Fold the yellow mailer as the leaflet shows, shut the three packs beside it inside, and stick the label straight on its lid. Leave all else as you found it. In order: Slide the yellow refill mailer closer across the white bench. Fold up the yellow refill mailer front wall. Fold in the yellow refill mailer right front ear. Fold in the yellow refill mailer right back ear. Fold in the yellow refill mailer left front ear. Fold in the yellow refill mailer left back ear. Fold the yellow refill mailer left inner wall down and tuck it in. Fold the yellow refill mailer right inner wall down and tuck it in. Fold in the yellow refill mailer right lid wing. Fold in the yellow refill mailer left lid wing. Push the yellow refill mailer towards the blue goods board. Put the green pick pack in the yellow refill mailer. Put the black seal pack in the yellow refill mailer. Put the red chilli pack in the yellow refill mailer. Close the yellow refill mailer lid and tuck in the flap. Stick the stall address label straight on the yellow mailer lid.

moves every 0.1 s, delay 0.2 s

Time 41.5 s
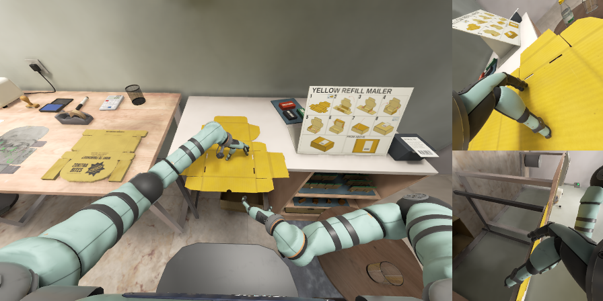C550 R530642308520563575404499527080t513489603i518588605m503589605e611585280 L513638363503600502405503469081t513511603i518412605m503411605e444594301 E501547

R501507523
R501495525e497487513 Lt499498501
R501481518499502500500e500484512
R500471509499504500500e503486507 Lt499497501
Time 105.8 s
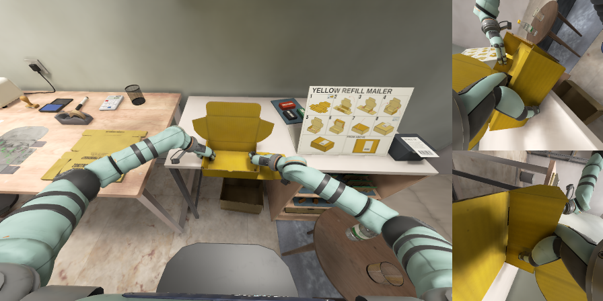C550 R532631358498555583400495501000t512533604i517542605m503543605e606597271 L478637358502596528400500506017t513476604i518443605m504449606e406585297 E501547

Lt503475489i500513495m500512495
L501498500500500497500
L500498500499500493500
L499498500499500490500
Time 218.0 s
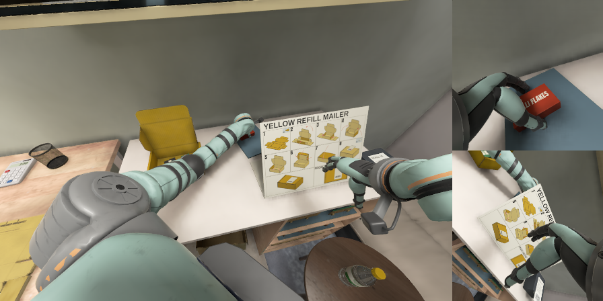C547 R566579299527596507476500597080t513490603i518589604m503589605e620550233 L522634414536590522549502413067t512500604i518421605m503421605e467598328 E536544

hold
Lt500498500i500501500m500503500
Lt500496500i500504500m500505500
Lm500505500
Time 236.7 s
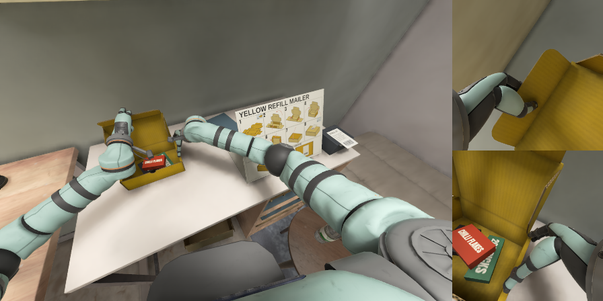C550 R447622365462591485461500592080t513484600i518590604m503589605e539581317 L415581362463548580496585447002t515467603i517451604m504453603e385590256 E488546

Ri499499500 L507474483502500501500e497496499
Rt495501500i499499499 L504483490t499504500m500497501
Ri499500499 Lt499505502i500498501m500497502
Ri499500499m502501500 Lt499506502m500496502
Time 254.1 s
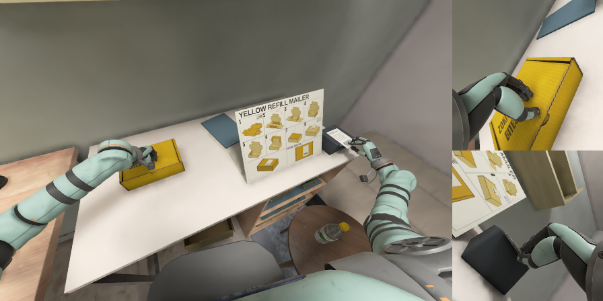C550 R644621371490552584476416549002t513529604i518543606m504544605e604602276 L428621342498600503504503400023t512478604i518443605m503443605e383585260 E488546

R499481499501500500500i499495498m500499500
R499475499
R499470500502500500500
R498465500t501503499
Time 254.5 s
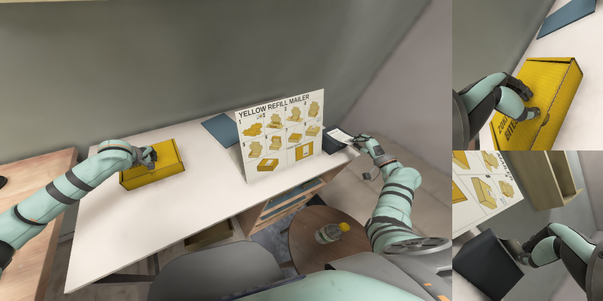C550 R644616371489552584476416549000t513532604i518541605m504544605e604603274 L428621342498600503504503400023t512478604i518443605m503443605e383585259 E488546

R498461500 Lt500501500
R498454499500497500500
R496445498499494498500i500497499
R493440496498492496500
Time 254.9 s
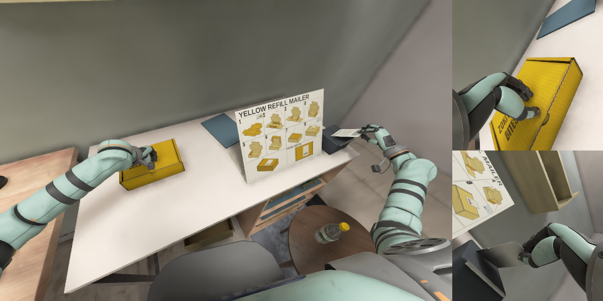C550 R644602371490551585476416548000t513532604i517541605m504544605e607602271 L428621342498600502504503400022t513478605i518443605m503443605e383585260 E488546

R491439495497491496500
R485442494497490496500 Lt501501500
R477446493497488496500e521469498
R468451493496487497500
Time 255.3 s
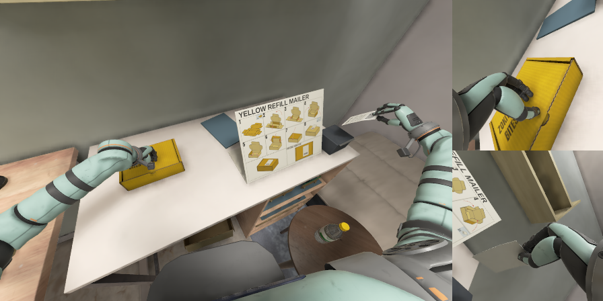C550 R641577370483555582468419548000t513532604i518541605m504544605e616592269 L428621342498600502504503400023t512478605i518443605m503443605e383585260 E488546

R459454493496486497500
R453460493497488497500 Lt500501500
R450467494498492498500
R449474495498495498500t502503499m500498499
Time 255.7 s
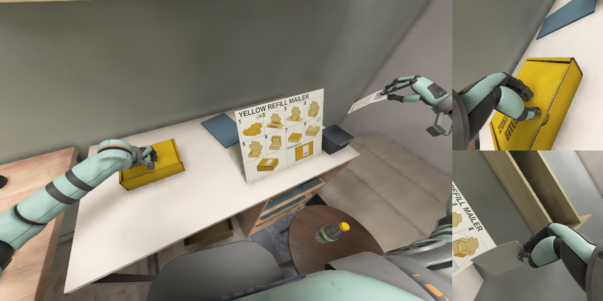C550 R627556367471561574454424546000t513532604i518541605m504544605e624579268 L428621342498600503504503400023t513479605i518443605m503443605e383585260 E488546

R447479497498497498500
R445482500498499499500
R443484502499500499500
R441486503499500499500e505475506
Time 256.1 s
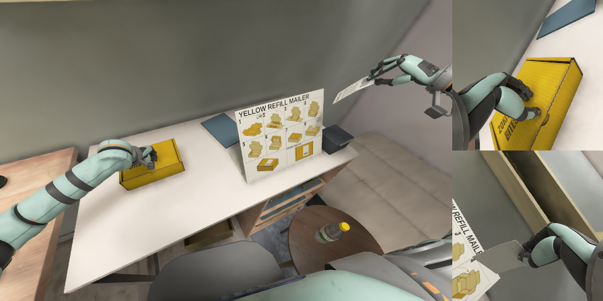C550 R605545366468566568448428545000t513532604i518541605m504544605e627573268 L428621342498600503504503400023t513479604i518443605m503443605e383585260 E488546

R440487503499500499500
R439490502500500499500 L499495499
R440492502 L499489499
R440494500501500500500e495467519 L499485501500504500500t500499500
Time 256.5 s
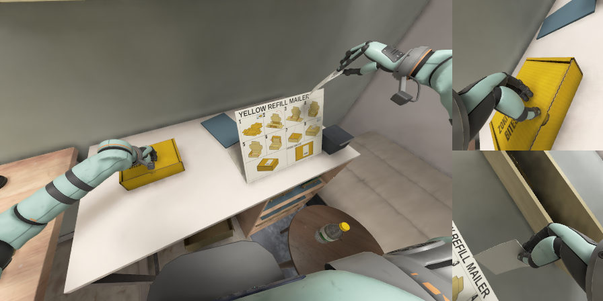C550 R580539368470569566446430548000t513531604i518541605m504543604e629561270 L428621342498600503504503400024t513479604i518443605m503443605e383585260 E488546

R441497498501501500500e489484528 L500484505500509500500
R441500496501503500500e482507540 L499484512499521499500
R440501496501506500500e473525551 L499484521498534499500
R438501496502507501500e460529558 L498484525499540499500
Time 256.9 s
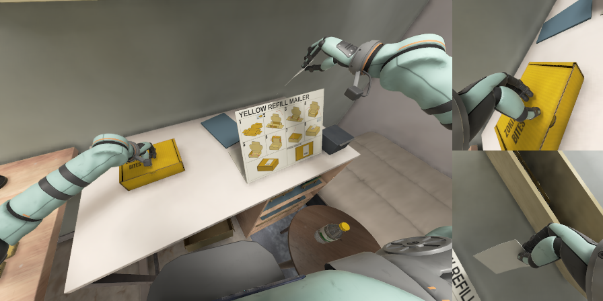C550 R554538368471569567446431548000t513532604i518541605m504543604e627549279 L428616344498600503498502400023t513479604i518443605m503443605e382582261 E488546

R438500496502508502500e450526558 L498484526500540499500
R440500495502509502500 L498487518500528499500
R443501493502510501500
R447501492501509501500 L500497498501502500500
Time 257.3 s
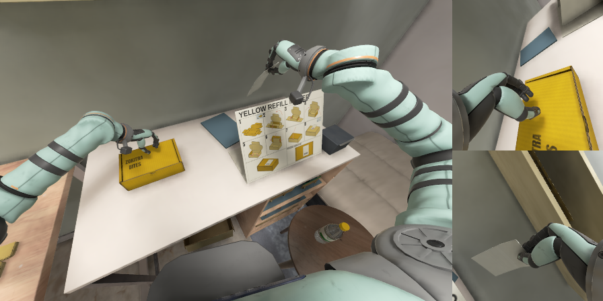C550 R528540367478568570452430553000t513531604i518541605m504543604e611559302 L428610354500600500445500416023t513478604i518443605m503443605e384574269 E488546

R451501493501508501500
R467501495501505500500
R487500498
hold
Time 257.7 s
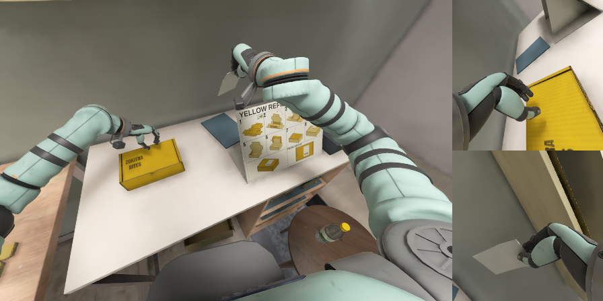C550 R505541365487566574461428558000t513531604i518541605m504543604e585565319 L428608355501600501437501422023t513478604i518443605m503443605e385574270 E488546

hold
hold
hold
R500499498
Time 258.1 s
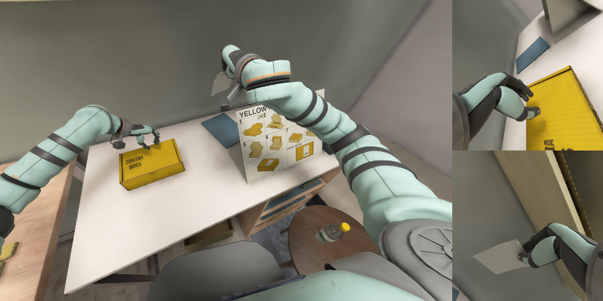C550 R501541365488566574462428558000t513531604i518541605m504543604e580565321 L428608355501600501437501422023t513478604i518443605m503443605e385574270 E488546

R502499497 L499499498
hold
hold
L501498499
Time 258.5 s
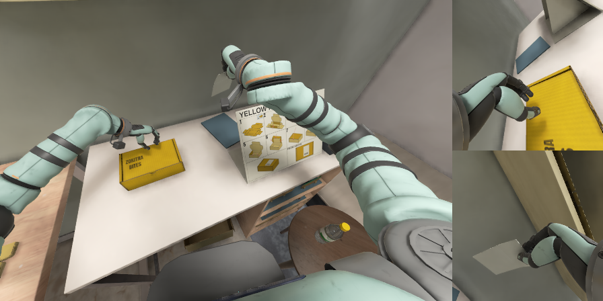C550 R502541365488566574461428558000t513531604i518541605m504543604e581566320 L428608355501600501437501422023t513478604i518443605m503443605e385574270 E488546

hold
B500501501
B499506510
B497516526
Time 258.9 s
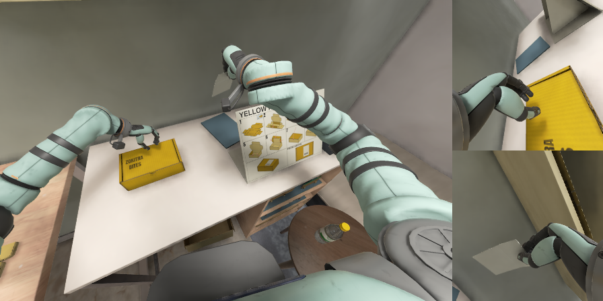C550 R502541365488566574462428558000t513531604i518541605m504543604e581566320 L428608355501600501437501422023t513478604i518443605m503443605e385574270 E488546

L497499497500500500500 B494527543
L493499496 B493534553
B493535555
B494530547
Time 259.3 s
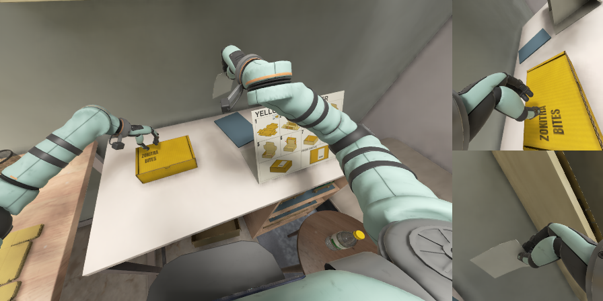C550 R501542364488566574462428558000t513531604i518541605m504543604e582566318 L426608354500600500437500422023t513478604i518443605m503443605e385574272 E488546

B496521532
B498509513
hold
hold
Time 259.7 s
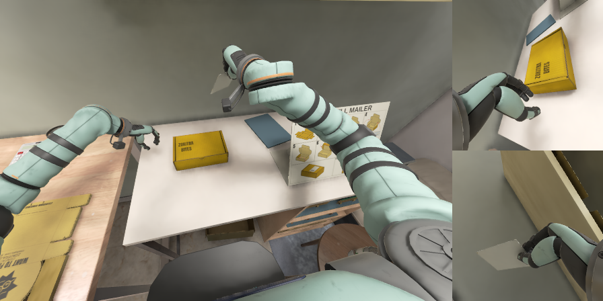C549 R503541365489566574461428558000t513531604i518541605m504543604e586566321 L429609355501600501437501422023t513478604i518443605m503443605e390574272 E488546

L501499500
hold
R493497496
hold
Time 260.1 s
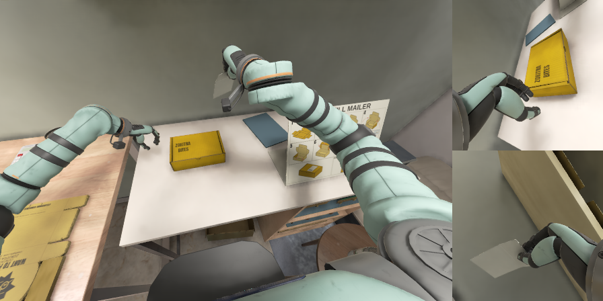C550 R502542365488566574462428558000t513531604i518541605m504543604e580566320 L427608355500600500437500422023t513478604i518443605m503443605e384574270 E488546

hold
hold
hold
R493514499501503501500
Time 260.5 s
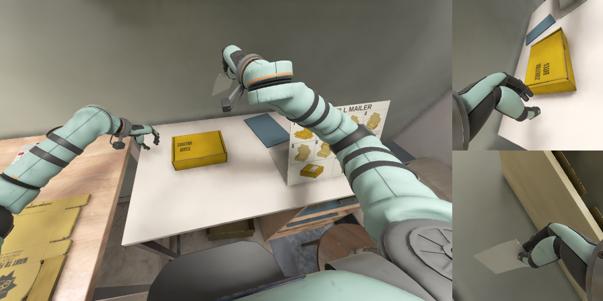C550 R502541365488566574461428558000t513531604i518541605m504543604e582566321 L428608355500600501437501422023t513478604i518443605m503443605e386574271 E488546

R483530499502506503500
R478537498503508504500
R476541498504509504500e474530494 L501499500
R476544499504510504500e473528492 L509498504500502500500
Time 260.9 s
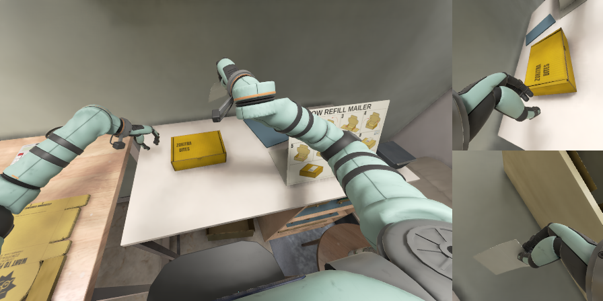C550 R497550365491565576467426559000t513531604i518541605m504543604e577571320 L428608355500600501437501422023t513478604i518443605m503443605e385574270 E488546

R476546499504510504500e471528490 L517498509500503500500
R476546499504509504500e471527488 L522498512500504500500
R477546499503509504500e471524487 L524498514500505500500
R479544499503508504500 L525498515500505500500
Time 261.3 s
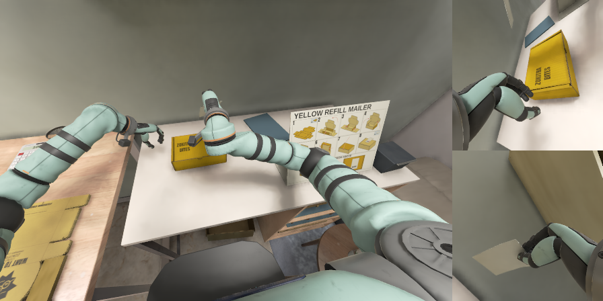C550 R487570365499560580481421558000t513532604i518541605m504543604e565585316 L433609358500600500435500424023t513478604i518443605m503443605e388574274 E488546

R481543499503507503500 L525498515501505500500
R484539499503506503500 L526497515501505501500
R488535498503505503500e482511489 L526498514500505501500
R494531498503503502500e490507492 L525498514500505500500
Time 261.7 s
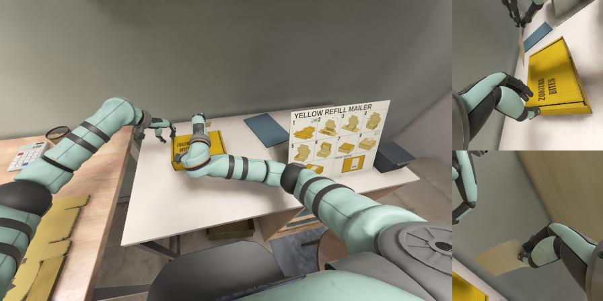C550 R478590365506556583492418556000t513531604i518541605m504543604e553595310 L443608365500600500429500429023t513478604i518443605m503443605e397573282 E488546

R499527497502501501500 L524498514500505500500
R502522494502500501500 L523498513501504500500
R503519492 L520498510501503500500
R503517491501500500500 L512498505500502500500
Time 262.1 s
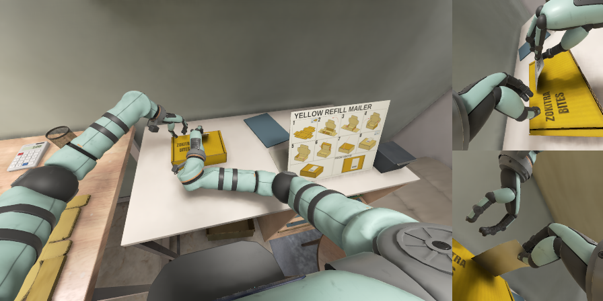C550 R475604364508552585496415553000t513531604i518541605m504543604e547599305 L454608372500600499424500435023t513478604i518443605m503443605e408571290 E488546

R502516491502500500500
R502514492502500500500 L500498499
R501512493502500500500
R501511494502500501500
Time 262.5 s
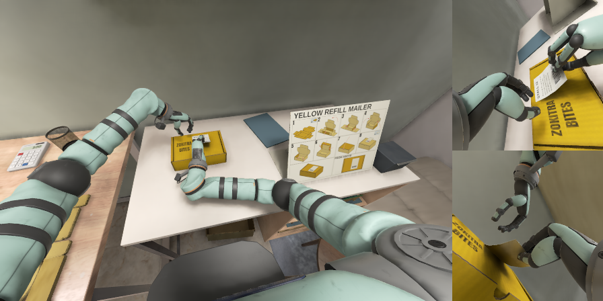C550 R476612361508550586497414550000t513531604i518541605m504543604e547603301 L458608374500600499422500437023t513478604i518443605m503443605e413570293 E488546

R502509495502500501500e498501498
R502505497
hold
hold
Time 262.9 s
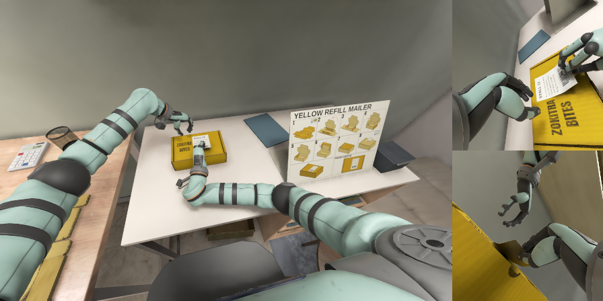C550 R476617359507547588497412548000t514531604i518541605m504543604e547605299 L458608374500600500422500437023t513478604i518443605m503443605e413570293 E488546

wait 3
L501498499
hold
hold
R499498498500501500500t500506499i500496499 L516501503
R498499497t501515495i499490496m500496498 L531504507
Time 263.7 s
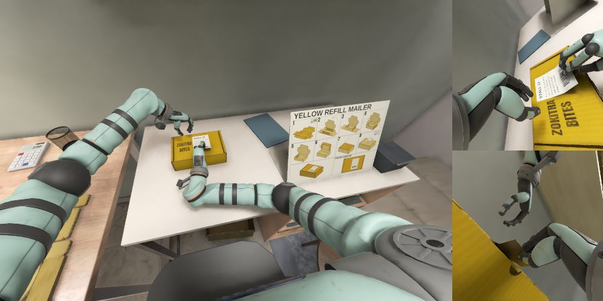C550 R476617359507547588497412548000t514531604i518541605m504543604e547605299 L458608374500600500422500437023t513478604i518443605m503443605e414570293 E488546

R499499497500501500500t503524489i498484492m500492495 L534506508501501501500
Rt504526487i497483491 L529508506
Rt504527487i496482490m501490495 L517509503
Rt504526487 L506510500
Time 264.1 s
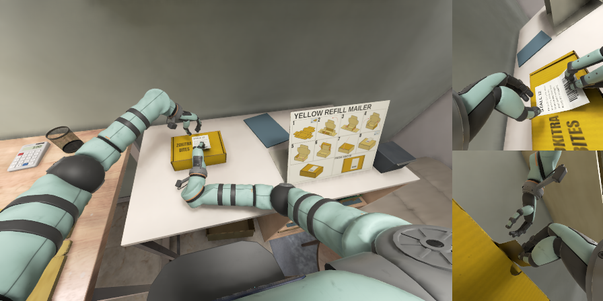C550 R475617358509547588498412548000t513533604i519540605m503542604e546605298 L467610377500600500422500437023t513478604i518443605m503443605e422570296 E488546

L500512498
L500512498
L500510498
L500509498
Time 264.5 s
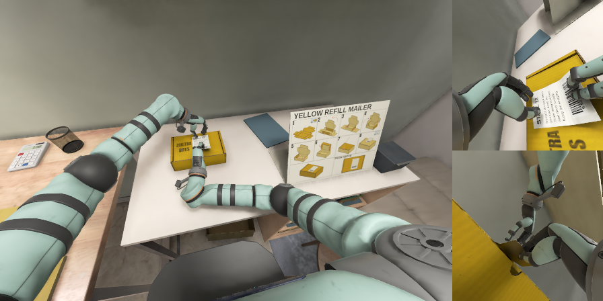C550 R475617358509547588498412548000t513533604i518540605m505542604e546605298 L472616378500600500422500438023t513478604i518443605m503443605e427571297 E488546

L500508498
Rt503520491i498486493m499493496 L500506498
R500498500t501507498i499495498m500498499
R500497500t500499500i500501500m500501500
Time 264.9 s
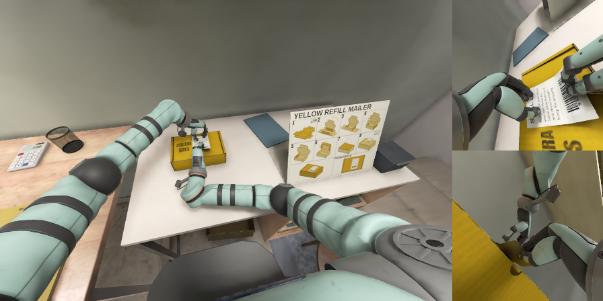C550 R475617358509547588498412548000t513533604i518540605m505542604e546605298 L472620378500600500422500438023t513478604i518443605m503443605e428573297 E488546

R500496501t500499500m501501500 L500504499
R500496502t500498500i500502500m500502500
R500496501t500498500i500502500m501503500 Li500499501
R501496501t500494500i500507500m501506500 Lt499500500
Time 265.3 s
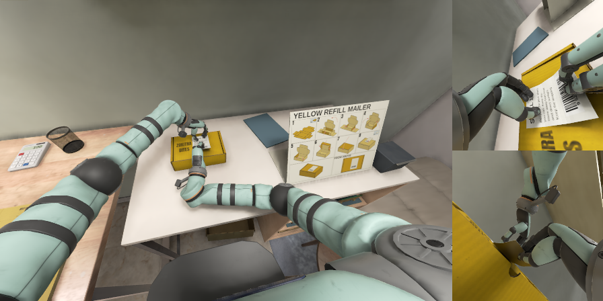C550 R475616359509547588498412548000t513532604i518541605m505543604e546605299 L472621379500600501422500438023t513479604i518443605m503443605e429573297 E488546

R501496502t500487500i500513500m500512501
Rt500480500i500517501m499515501 Lm500499501
R500496501t500479499i500516501m499513501
R500496501t500483498m499509500 Lt499499500m500498501
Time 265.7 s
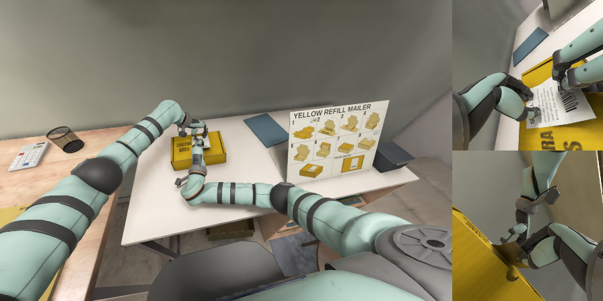C550 R475615360509547588498412548010t513526604i518547605m505549605e546605300 L472620379500600501422501438023t513479604i518444605m503444605e429573297 E488546

Li501498501
R500498499 Li501497501
Rt500499500
Rt500501500 Lm500497501
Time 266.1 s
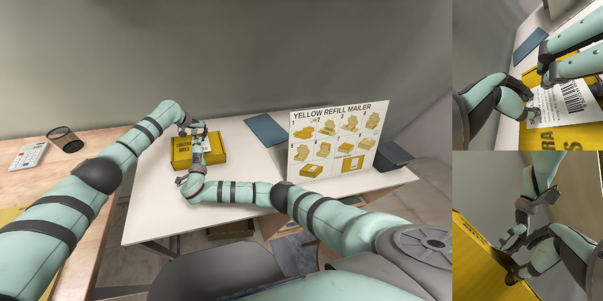C550 R475615361509547588498412548044t513506603i518563606m504563605e546604300 L472620379500600501422501438023t513479605i518444605m503444605e429573297 E488546

Rt500502500 Li500496500
Rt500504501
Rt500507501
R501499499t500507501
